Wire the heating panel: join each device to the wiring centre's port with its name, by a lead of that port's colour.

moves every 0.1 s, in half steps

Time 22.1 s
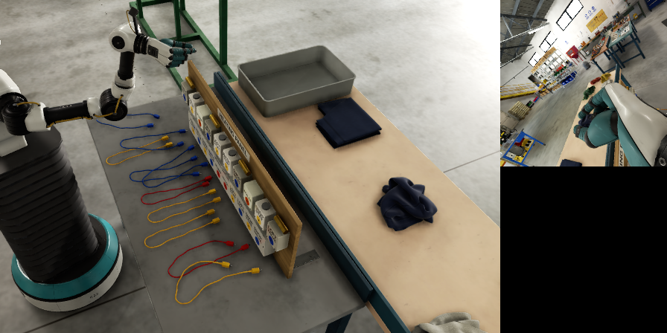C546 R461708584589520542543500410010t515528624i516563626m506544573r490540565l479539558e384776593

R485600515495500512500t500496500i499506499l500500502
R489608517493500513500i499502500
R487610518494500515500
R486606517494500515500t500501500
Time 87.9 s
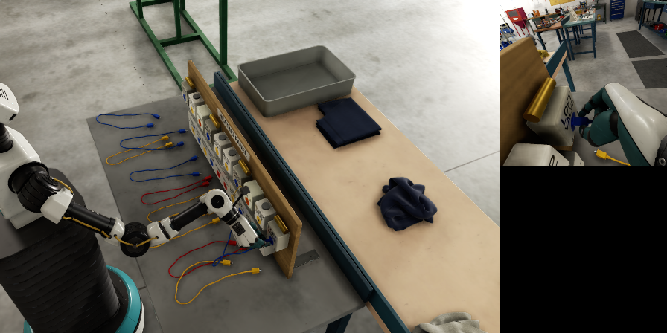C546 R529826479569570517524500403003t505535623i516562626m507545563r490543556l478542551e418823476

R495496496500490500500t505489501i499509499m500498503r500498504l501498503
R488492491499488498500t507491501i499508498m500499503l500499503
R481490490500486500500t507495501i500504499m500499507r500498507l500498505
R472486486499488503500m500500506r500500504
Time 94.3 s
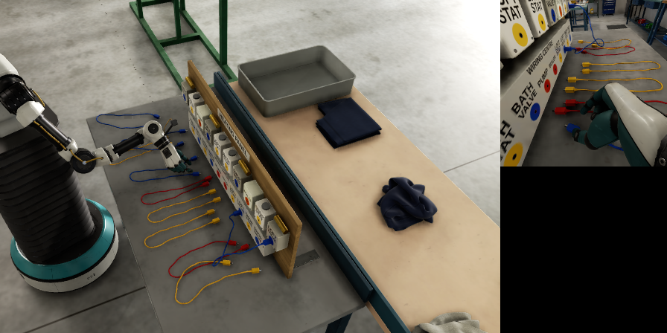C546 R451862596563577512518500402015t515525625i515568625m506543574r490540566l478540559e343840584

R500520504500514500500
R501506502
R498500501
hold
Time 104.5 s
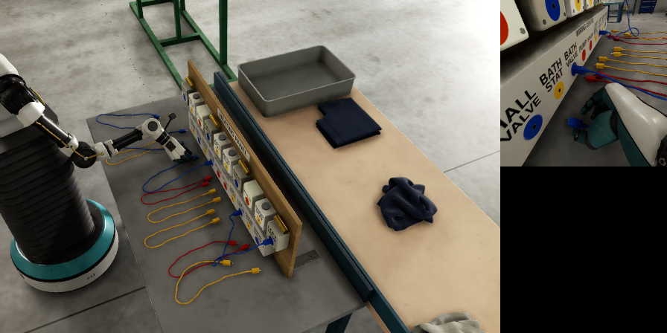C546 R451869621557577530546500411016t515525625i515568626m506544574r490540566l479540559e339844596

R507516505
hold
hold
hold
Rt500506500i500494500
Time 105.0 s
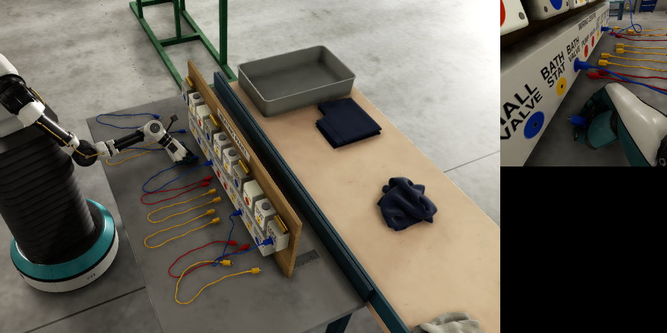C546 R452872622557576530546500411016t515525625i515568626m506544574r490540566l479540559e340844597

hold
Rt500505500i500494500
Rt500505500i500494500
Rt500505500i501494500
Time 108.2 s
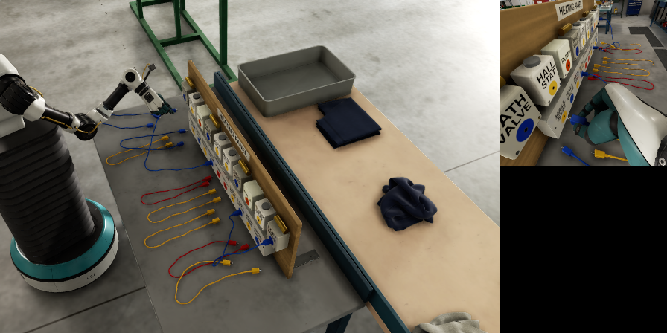C546 R425830659559577524538500408003t516534624i516558626m506545563r489542556l478541551e331839636

R502462565
R521484546
R527498528
R519502514502500499500
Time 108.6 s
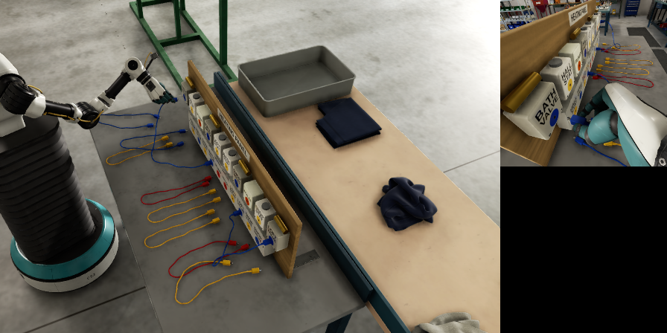C546 R428826669559577523537500407003t516534624i516558626m506545563r489542556l478541551e333832644

R508500507
hold
hold
hold
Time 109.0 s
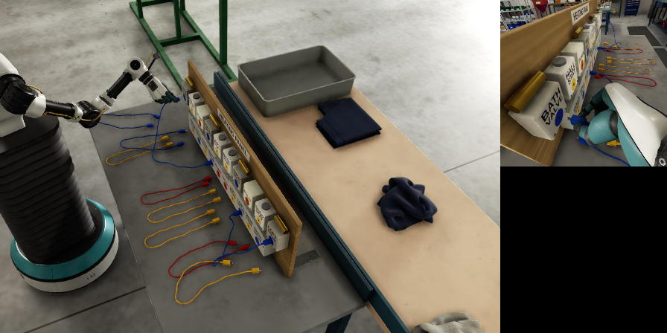C546 R429827670560577524537500407003t516534624i516558626m506545563r489542556l478541551e334831644

R505496502498496501500
R512494505499490503500t501523491
R515494506499492503500
R510496506
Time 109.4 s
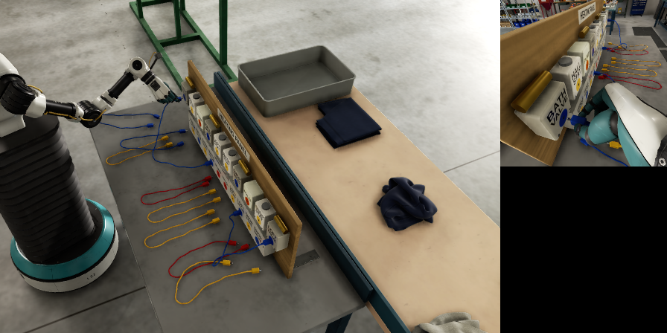C546 R431827671557578526541500409003t515534624i516558626m506545563r489542556l478541551e335830644

R508496507
R506496506500504500500
R505496509500510500500
R505496509500514500500
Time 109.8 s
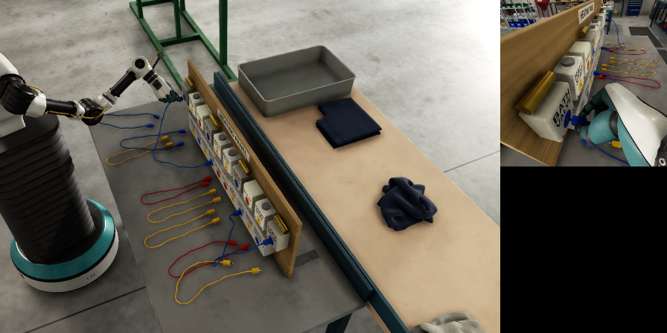C546 R433827672558578523537500407003t513534624i516558626m506545563r489542556l478541551e337828645

hold
hold
hold
Rt506522492
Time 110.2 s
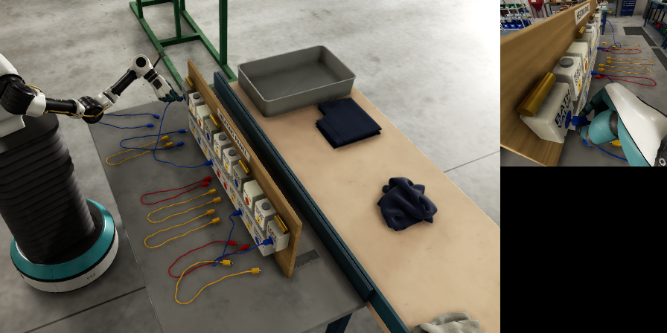C546 R433826672559578521534500406002t512534624i516558626m506545563r489542556l478541551e338826646

R501498506500506500500t507531486i506468483
R504498511499516498500t508533484i507466481
R510498518499520498500t508534484
R515500519502518499500i507465481
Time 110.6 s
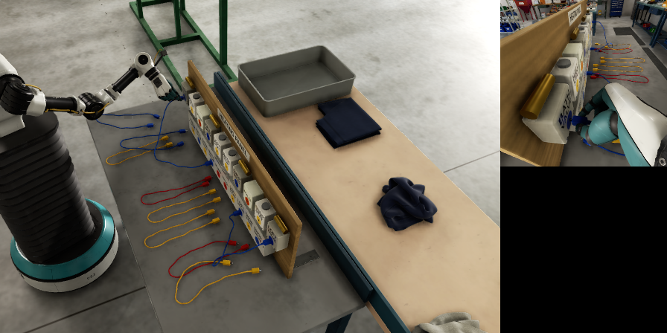C546 R434826673561578515524499403001t512536624i516559626m506545563r489542556l478541551e339823649

R517502518502514499500
R518502515502508499500
R515502515t510532485
R513504516
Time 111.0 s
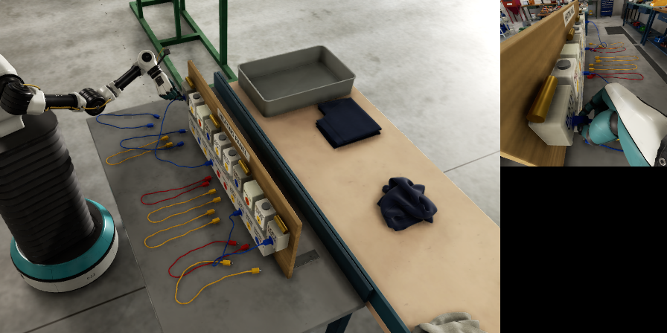C546 R435826674562578511519500402000t510538623i515560626m506545563r489542556l478541551e341818651

R512504514t509531485
R512504514500498500500
hold
hold
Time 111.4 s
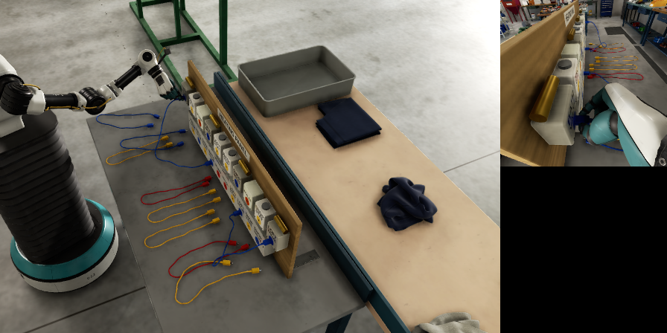C546 R436826674562578511518499402000t508539622i515561626m506545563r489542556l478541551e342817651

hold
R506502506t508522491i506470487
R501498502t503508498i502489497
R501498497500496500500t500499500i500501500
R502498495500494500500t500497500i500503500
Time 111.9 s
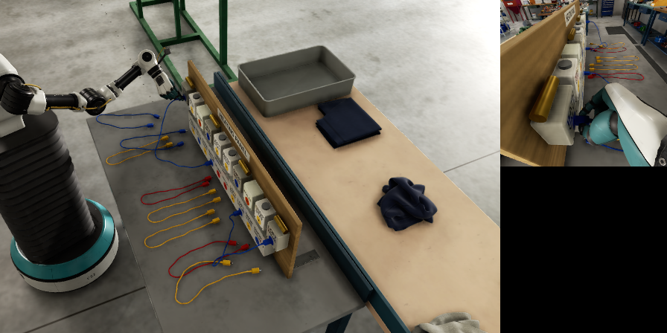C546 R436826674562578512519500402001t508538623i515563627m506545563r489542556l478541551e341819651

R501498493500492500500t500495500i499504500
R497496490500490500500t504489501i499508499m500499505r500500503l500499502
R488494491500488500500t507488501i500505499m500499504r500499504l501498505
R480490488502486499500t507492501i500502499m500499507r500498507l500499504
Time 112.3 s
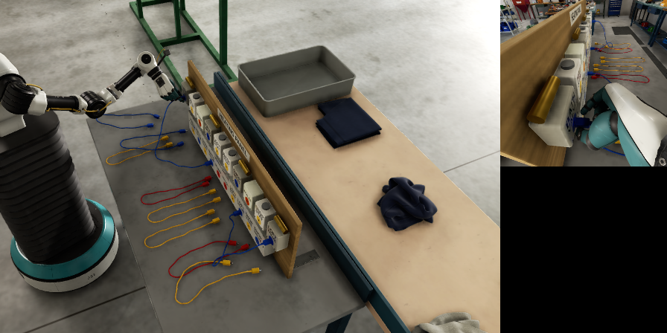C546 R436826673560578516526500403015t511527623i515569626m507544566r490542559l478540553e341822648

R470488487501488497500t503498501m500500504r500500504
R460484481501488497500t501501501i500499500m500501504r500501503l500500502
R446480473499486498500i500499500m500500502r500500502
R442476457501484497500m500500502r500500502l501500502
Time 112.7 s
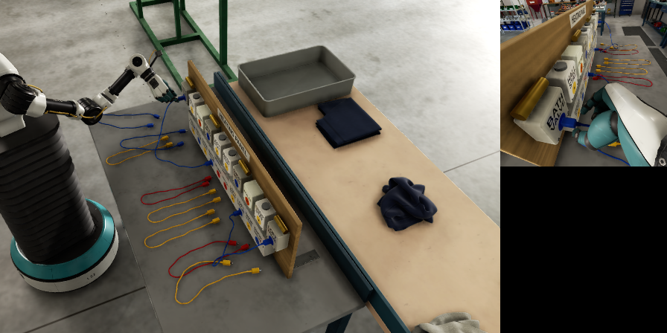C546 R429824669559577522535500406017t515525625i515569626m507544571r490542564l478540557e335830645

R463482433501488497500m500500502l501500502
R496494411499492498500m500500502r500499501
R525510400
R538524399500498500500m500500502r500499501l500499501
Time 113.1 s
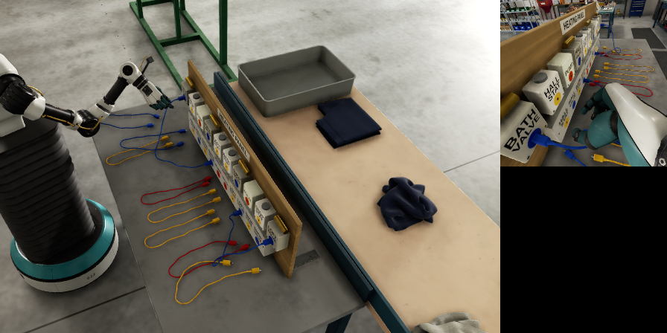C546 R427823654559577526541500409016t515525625i515569626m507544573r490541565l479540559e335838633

R541532404
R540536407
R538536408500500500500
R540536407
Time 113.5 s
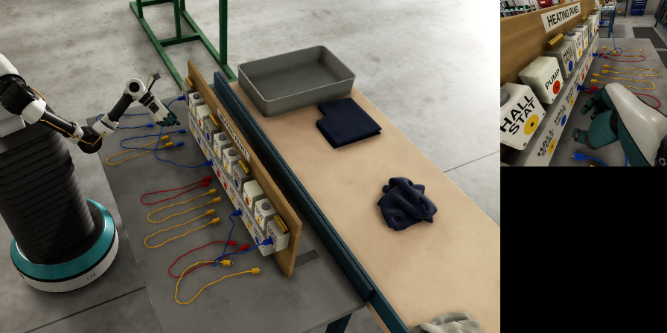C546 R436830635559576527541500409016t515525625i515568626m507544574r490540566l478539559e341842612

R539536405
R541538404498498501500
R540538407
R540538407
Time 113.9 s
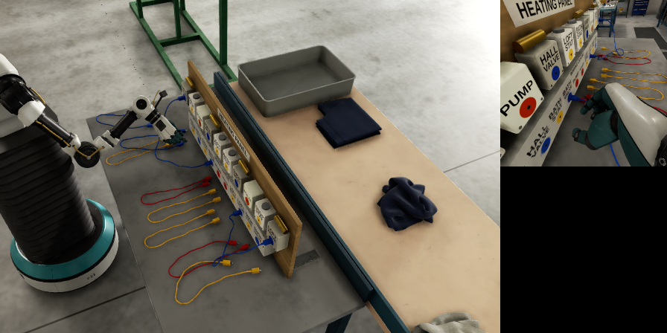C546 R444839616558577527542500409016t515525625i515568626m507544574r490540566l478539559e345840589

R540538407
R540536407
R540538407
R538540408500498500500
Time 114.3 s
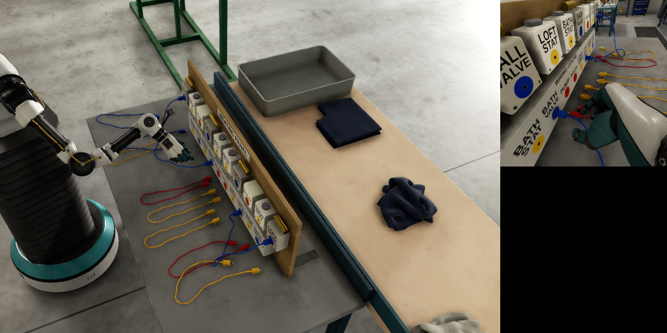C546 R453847598558577527542500409016t515525625i515568626m507544574r490540566l478539559e346833570

R537546413
R535550419
R530554442
R525552466499500498500
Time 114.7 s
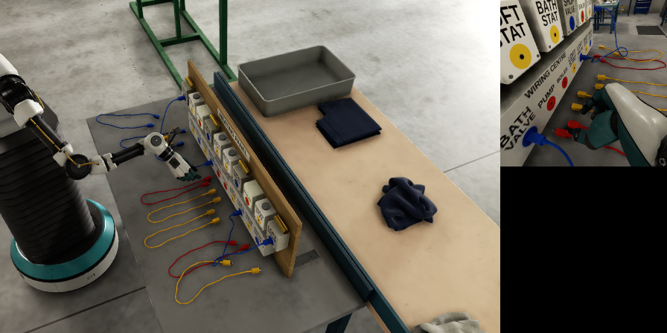C546 R461857582557577528543500410016t515525625i515568626m507544574r490540566l478539559e346828563

R516544491
R510530501
R505514504
hold
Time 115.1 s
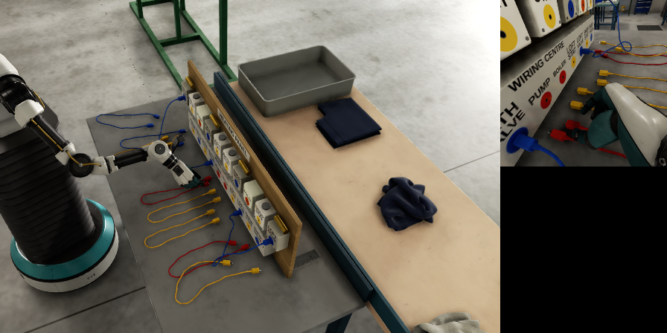C546 R464865581558577528543500410016t515525625i515568626m507544574r490540566l478539559e347831568

hold
hold
R503506501500498500500
R510516501
R514528501500496500500
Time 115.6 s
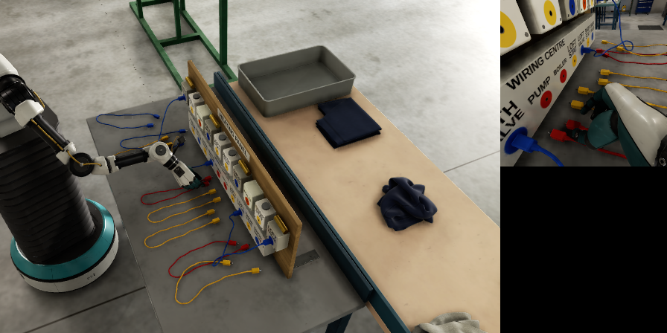C546 R465867581557577528544500410016t515525625i515568626m507544574r490540566l478539559e347832569

R514528504
R509524504
R505512504t500506500i500494500
R498502505
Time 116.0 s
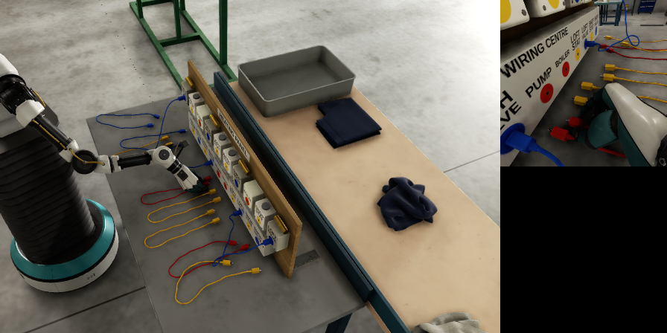C546 R467872581557577529545500411014t515527625i515567626m507544574r490540566l478539559e348833574

R494498506t500506500i500494500
R494498506t500506500i501494500
Rt500505500i501494500
Rt499506500i501493500
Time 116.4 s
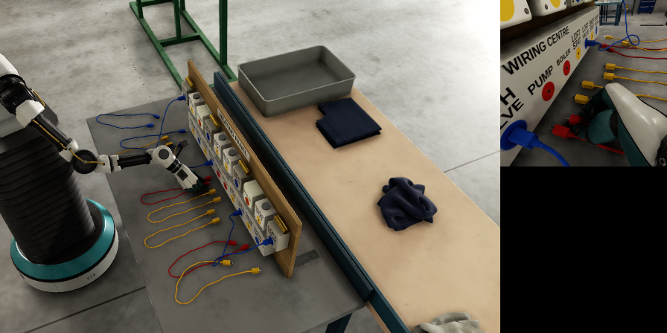C546 R467872582557577529545500411005t516533625i516561626m507544574r490540566l478539559e348833575

Rt500506498i501493498
Rt500514495i502485494m500500497r500500498l501501498
Rt502522491i504478490r500500497
Ri504480491m500500497l501501497
